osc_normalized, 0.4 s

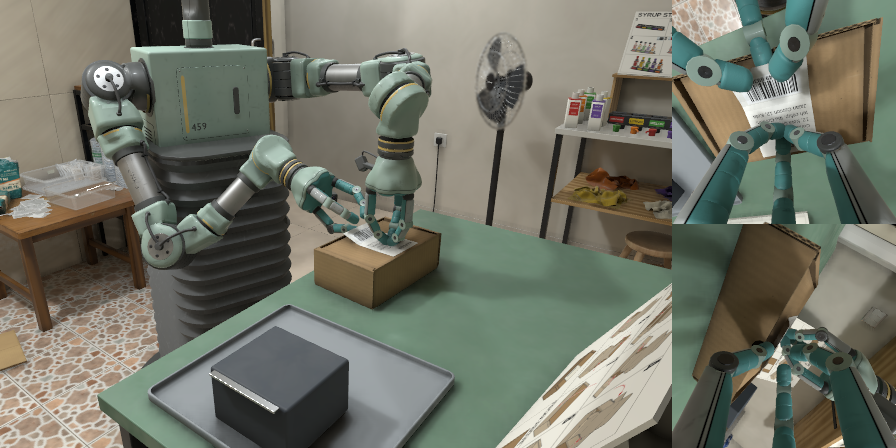R 530 102 99, 90 29 -33, 31 10 95, 21, tips 0 -22 149, 14 8 146, -14 8 146. L 608 124 85, 0 -1 -100, -54 84 -1, 0, tips 0 7 146, 7 -1 146, -3 -3 146. Base. Camera 1269 -410 454, -78 50 -38, 53 85 1

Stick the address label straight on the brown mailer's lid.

[-0.079, -0.026, 0.002, 0.000, 0.000, 0.000, 0.77, 0.000, -0.001, 0.002, 0.000, 0.000, 0.000, 0.000, 0.000, 0.000, -0.008, -0.003, 0.002, 0.000, 0.000, 0.000, 0.80, 0.000, 0.000, 0.000, 0.000, 0.000, 0.000, 0.000, 0.000, 0.000, -0.002, -0.002, 0.000]
